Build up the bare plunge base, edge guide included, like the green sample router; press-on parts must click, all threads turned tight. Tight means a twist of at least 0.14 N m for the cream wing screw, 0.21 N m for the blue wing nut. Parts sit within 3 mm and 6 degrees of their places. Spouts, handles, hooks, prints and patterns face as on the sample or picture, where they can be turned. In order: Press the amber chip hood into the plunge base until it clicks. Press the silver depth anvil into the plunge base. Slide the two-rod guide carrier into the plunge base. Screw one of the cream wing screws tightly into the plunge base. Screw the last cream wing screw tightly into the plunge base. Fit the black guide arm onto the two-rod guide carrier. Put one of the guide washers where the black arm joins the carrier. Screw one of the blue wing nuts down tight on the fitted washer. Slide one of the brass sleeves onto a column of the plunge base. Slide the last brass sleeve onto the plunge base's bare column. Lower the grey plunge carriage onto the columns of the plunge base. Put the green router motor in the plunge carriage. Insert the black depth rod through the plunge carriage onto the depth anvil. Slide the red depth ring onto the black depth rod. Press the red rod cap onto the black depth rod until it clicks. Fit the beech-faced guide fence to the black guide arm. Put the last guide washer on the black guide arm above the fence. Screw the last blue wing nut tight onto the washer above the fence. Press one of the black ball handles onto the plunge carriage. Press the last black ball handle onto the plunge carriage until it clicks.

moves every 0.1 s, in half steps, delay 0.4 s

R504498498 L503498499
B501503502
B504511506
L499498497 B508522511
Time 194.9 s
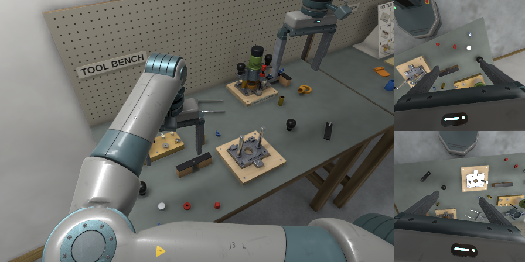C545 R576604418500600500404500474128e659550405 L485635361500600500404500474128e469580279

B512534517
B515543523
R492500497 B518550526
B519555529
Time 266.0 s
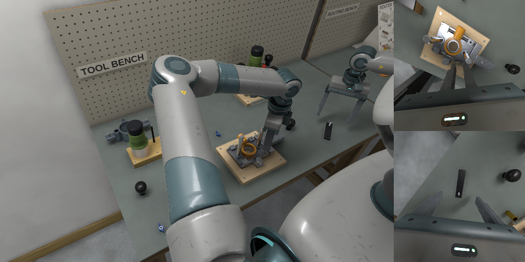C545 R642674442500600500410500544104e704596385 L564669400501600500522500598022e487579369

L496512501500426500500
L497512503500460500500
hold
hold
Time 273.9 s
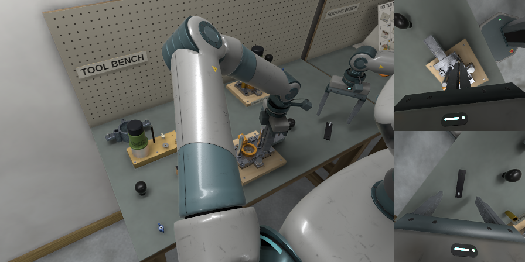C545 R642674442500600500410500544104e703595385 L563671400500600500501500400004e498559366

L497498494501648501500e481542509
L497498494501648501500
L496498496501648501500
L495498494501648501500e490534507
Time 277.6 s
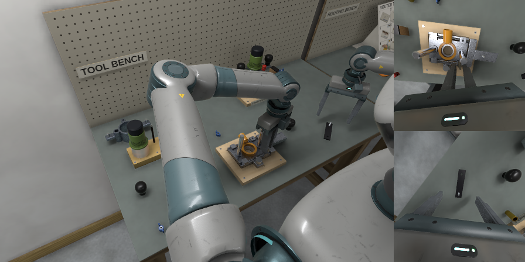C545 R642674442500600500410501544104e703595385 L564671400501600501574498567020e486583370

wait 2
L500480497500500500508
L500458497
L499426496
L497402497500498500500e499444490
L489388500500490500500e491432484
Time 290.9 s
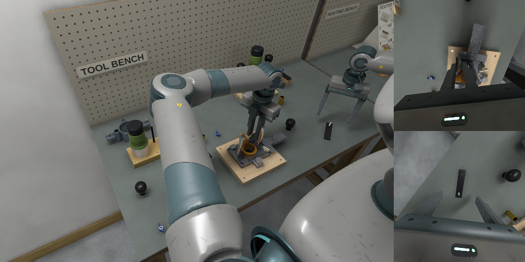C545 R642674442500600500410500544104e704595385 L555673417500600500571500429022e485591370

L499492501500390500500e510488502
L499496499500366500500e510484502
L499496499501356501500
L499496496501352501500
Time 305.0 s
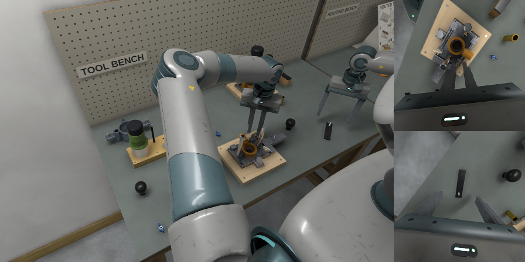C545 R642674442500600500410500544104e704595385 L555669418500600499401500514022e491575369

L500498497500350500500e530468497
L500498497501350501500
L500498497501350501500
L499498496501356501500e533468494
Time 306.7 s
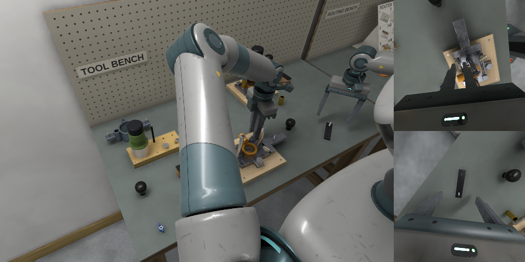C545 R642674442500600500410500544104e704595385 L556671417499600499528499404019e500562367

L499498499499646499500e477546508
L497498497497648497500
L500498497497648497500e483540505
L499498496497648497500
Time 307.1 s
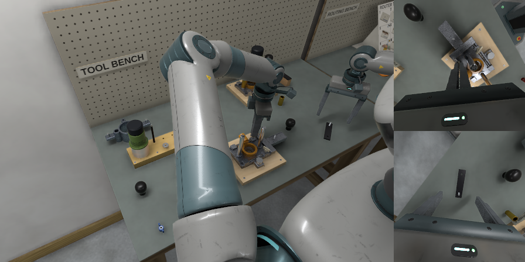C545 R642674442500600500410500544104e704595385 L556671417499600499472499404004e495569369

L499498496497648497500e487534504
L499498496496648498500
L499498496496648498500e497532506
L499498496497648500500
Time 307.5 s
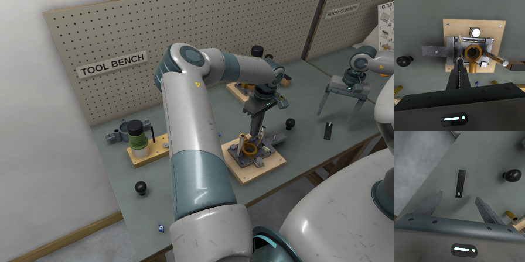C545 R642674442500600500410500544104e704595385 L556671417499600500415499447004e492574369

L499498496497648500500
L499498496497648500500e501526504
L499498496497648500500
L499498496497648500500
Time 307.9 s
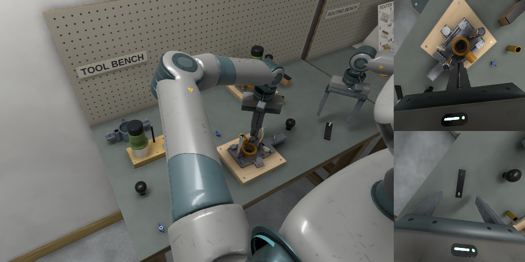C545 R642674442500600500410500544104e704595385 L556671417500600500407500537004e489579370

L499498496499648501500e503524503
L499498496499648501500
L500498497500648500500e507520505
L500498497500648500500
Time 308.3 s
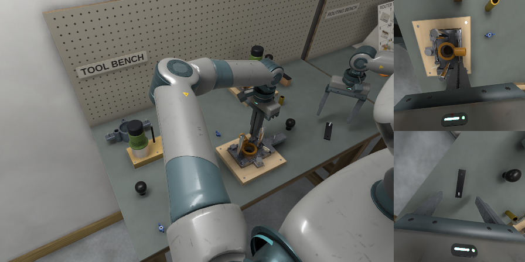C545 R642674442500600500410500544104e704595385 L556671417500600500465500594004e487583370

L500498497500648500500e506516503
L500498497500648500500
L500498497499648499500e504512502
L500498497499648499500
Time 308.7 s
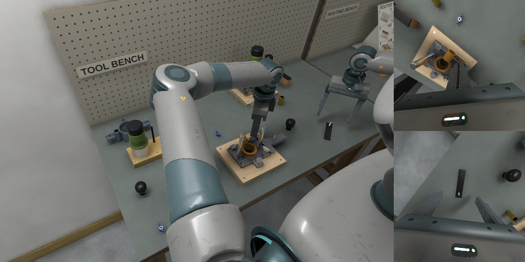C545 R642674442500600500410500544104e704595385 L556671417500600499545501589004e486586370

L500498497499648499500
L500498497499646499500e500514500
L500498497499630499500
L499498496499608499500
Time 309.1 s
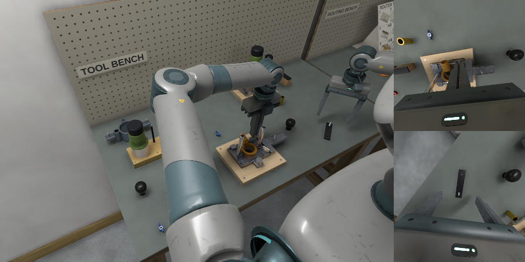C545 R642674442500600500410500544104e704595385 L556671417499600499596501526004e486588370

L500496497499570499500
L500496497499538499500
hold
hold
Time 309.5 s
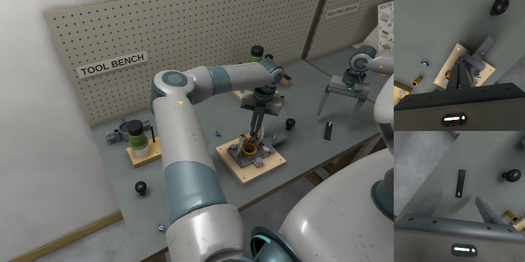C545 R642674442500600500410500544104e704595385 L556671417499600500590501457004e486590370

hold
hold
L499496496499492501518
L500496497500480500500
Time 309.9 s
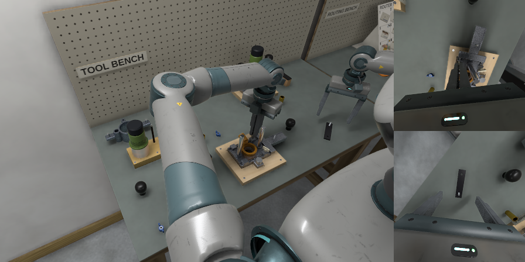C545 R642674442500600500410500544104e704595385 L556671417500600500573500431004e486591370

L497490500500456500500
L497484503500432500500e506488500
L497484503500402500500e504482499
L499490501500378500500e510484502
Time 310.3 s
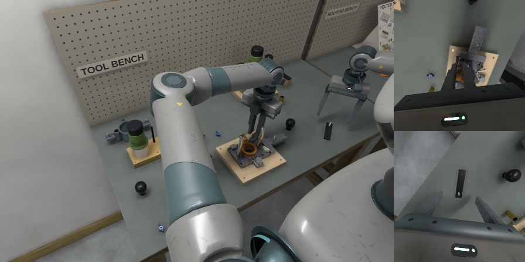C545 R642674442500600500410500544104e704595385 L556671417499600499574500433022e486591370

L499496499500362500500e506490500
L499498499501356501500
L499498496501354501500
L499496496501354501500e510488502
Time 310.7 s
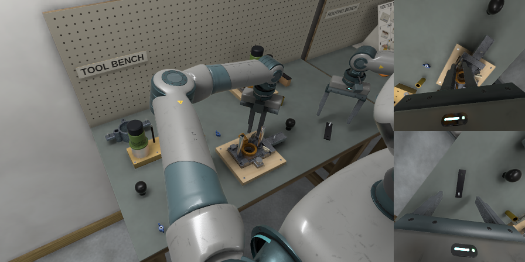C545 R642674442500600500410500544104e704595385 L555669418500600499597500476022e486588370

L499498496500354500500
L500498497500354500500e508486500
L500498497500352500500
L499496499501352501500e511482500
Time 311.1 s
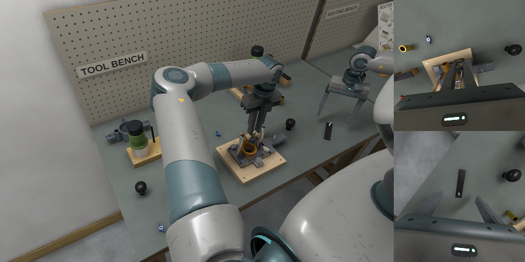C545 R642674442500600500410500544104e704595385 L555669418500600499584501554022e486587370

L500498497501352501500
L499498496500354500500e511480500
L499498496500354500500
L497498497500360500500
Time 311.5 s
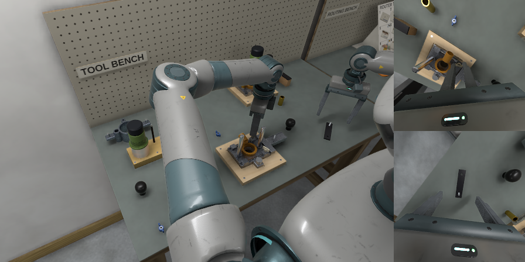C545 R642674442500600500410500544104e704595385 L555669418500600499516501599022e487584370

L500506494500390500500e513490502
L502512493500426500500
L502510493500460500500
L500506494
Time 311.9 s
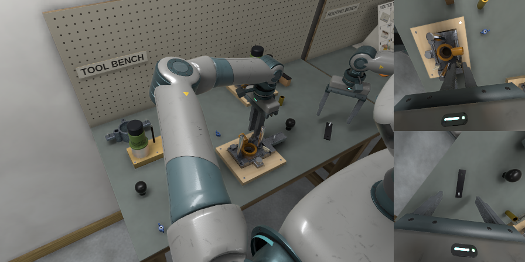C545 R642674442500600500410500544104e704595385 L555669418500600500439500579022e488580370

hold
hold
hold
L500498497500510500478
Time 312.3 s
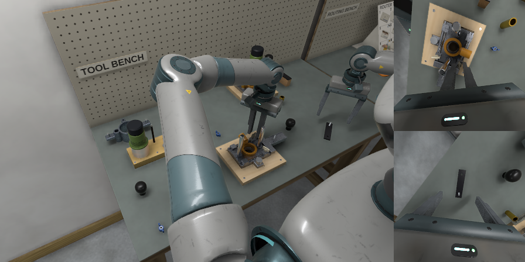C545 R642674442500600500410500544104e704595385 L556671417500600499417500555022e489580370

L500498497500526500500
L499498499500564500500
L500498497500602500500e499518501
L500498497500630500500
L500498497500640500500e499520501
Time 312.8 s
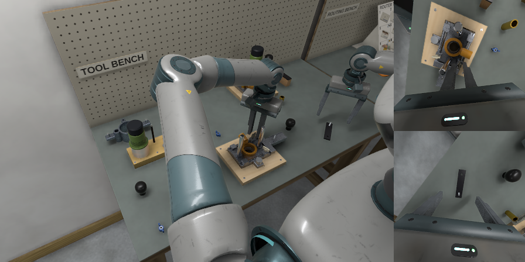C545 R642674442500600500410500544104e704595385 L556671417500600499418500557004e489580370

L500498497499636499500
L500498497499626499500
L500498497499616499500e497516500
L499498499499612499500
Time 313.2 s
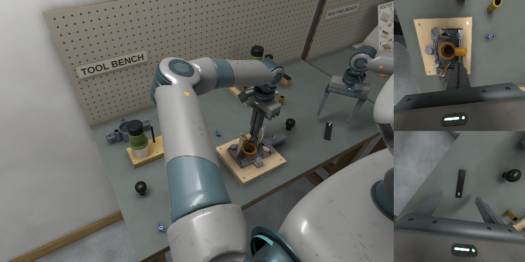C545 R642674442500600500410500544104e704595385 L556671417499600500460500592004e488583370

L500498497499612499500
L500498497499612499500e500512500
L500498497500612497500
L500496497500610497500
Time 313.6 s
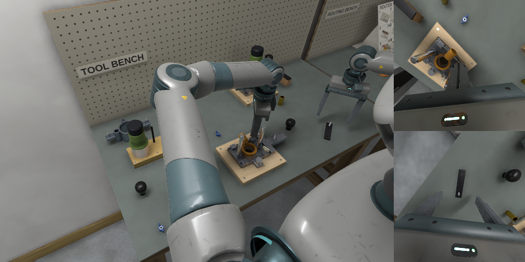C545 R642674442500600500410500544104e704595385 L556671417499600499522501598004e487585370

L500496497499610499500
L500496497499610499500e501516501
L500496497499612499500
L499496496499612499500e501510501
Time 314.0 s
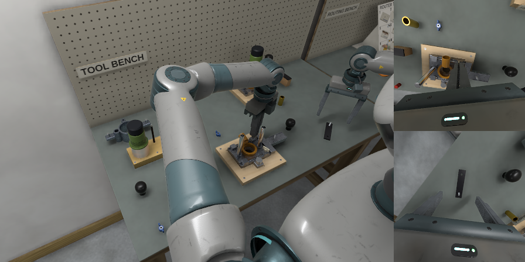C545 R642674442500600500410500544104e704595385 L556671417499600500580501560004e487587370

L499496496499612499500
L499496496499612499500
L499496496497612500500e503508500
L499496496497606500500
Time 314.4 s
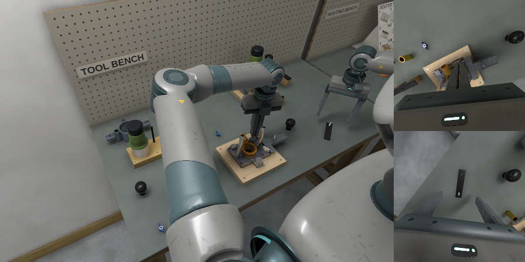C545 R642674442500600500410500544104e704595385 L556671417499600500600501501004e486589370

L499496496497578500500
L499496496497546500500
hold
hold
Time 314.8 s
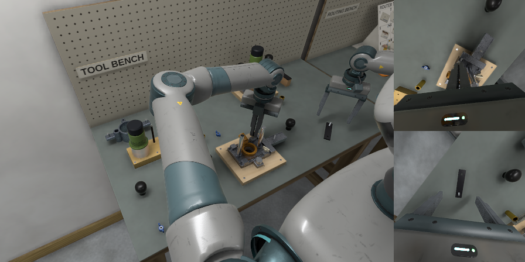C545 R642674442500600500410501544104e704595385 L556671417500600500582500442004e485590370

hold
hold
hold
hold
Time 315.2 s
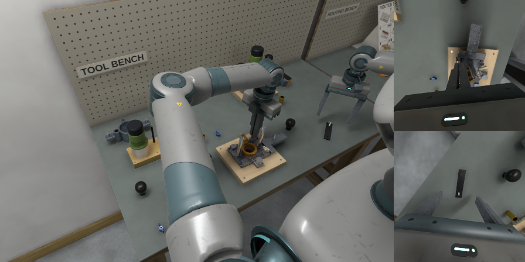C545 R642674442500600500410500544104e704595385 L556671417500600500563500422004e485591370

hold
L499494496
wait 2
L499494496500492500518
L499494496500480500500
L497488500499456501500
L497486503499432501500e513486502
L498486504500404500500
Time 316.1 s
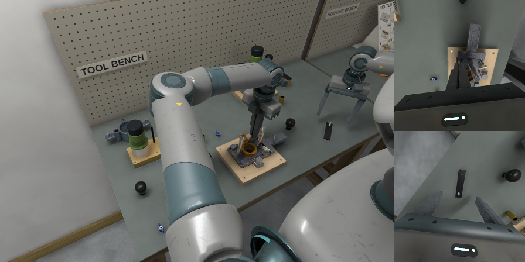C545 R642674442500600500410500544104e704595385 L556671417500600500563500422005e485591370

L499490501501382501500
L499494499501370501500
L497496497501364501500e506490500
L499498496500362500500
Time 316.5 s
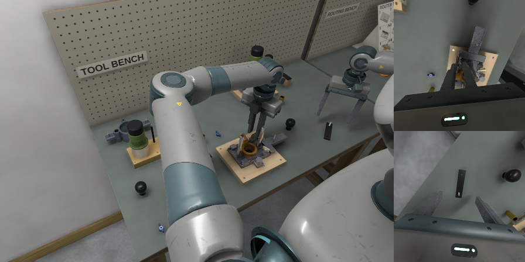C545 R642674442500600500410500544104e704595385 L555669418500600499581500441022e486589370

L500498497500362500500e508484500
L500498497500362500500
L500498497501360501500
L499498496501360501500e508486500
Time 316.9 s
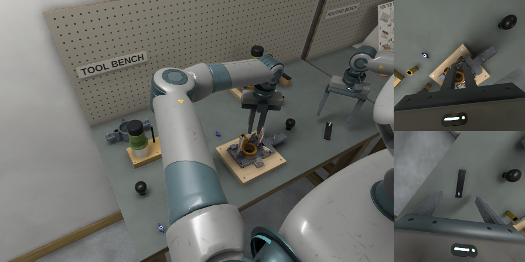C545 R642674442500600500410500544104e704595385 L555669418500600500600500500022e486588370

L499498496501360501500
L497496497500362500500e508486500
L500500497500368500500
L499506496500396500500e510494502
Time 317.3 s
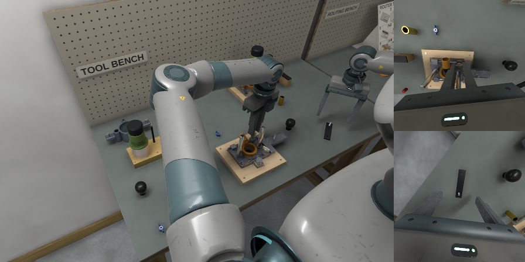C545 R642674442500600500410500544104e704595385 L555669418500600499571501570022e487585370

L502512493500428500500
L500510492500462500500
hold
hold
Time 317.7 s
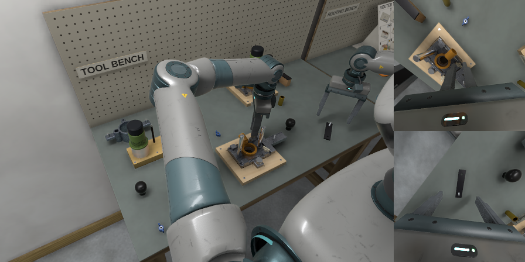C545 R642674442500600500410500544104e704595385 L555669418500600500501500600022e487583370

hold
hold
hold
hold
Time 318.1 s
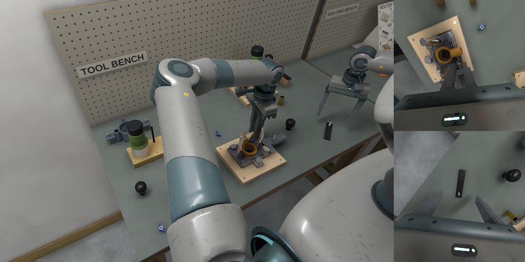C545 R642674442500600500410500544104e704595385 L556671417500600499470501595022e488582370

L499498499
L500500500
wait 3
L499498496500510500478
L499498496500524500500
L499498496500552500500
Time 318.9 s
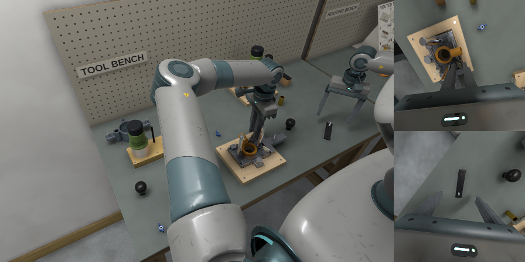C545 R642674442500600500410500544104e704595385 L556671417500600499470501595022e488583370

L500498497501578499500e501508501
L500498497501598499500
L500498497501608499500
L500498497500610500500
L500498497499610499500e501516501
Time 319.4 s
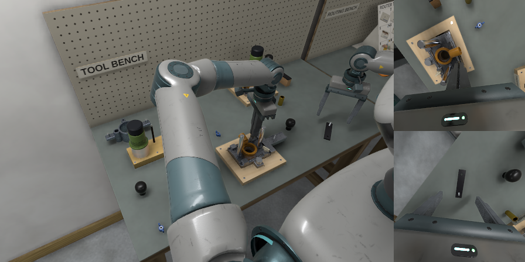C545 R642674442500600500410500544104e704595385 L556671417499600499487501599004e488584370

L500498497499610499500
L499498499499612499500
L500498497500484500500e503504500
hold
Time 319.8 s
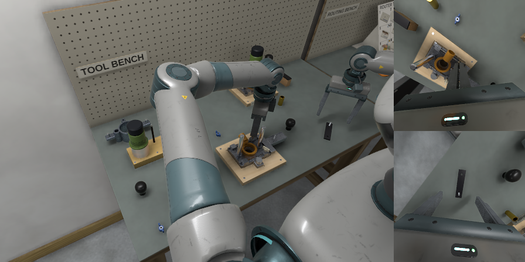C545 R642674442500600500410500544104e704595385 L556671417499600500544501590004e487586370

hold
hold
hold
L503498494500506500516
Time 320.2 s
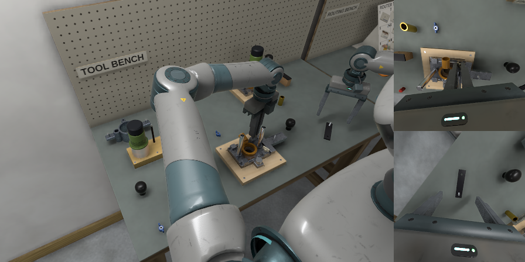C545 R642674442500600500410500544104e704595385 L555671417499600499572501569010e487586370

L503498494500510500500
hold
hold
hold
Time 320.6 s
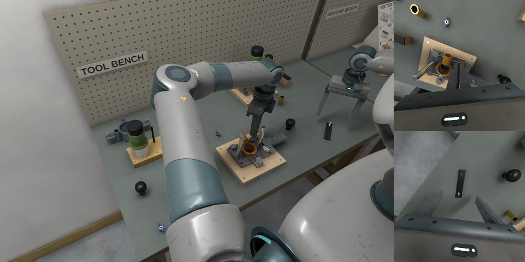C545 R642674442500600500410500544104e704595385 L555671417499600499553501585004e487586370

hold
hold
hold
R500514497500500500460 L499480499
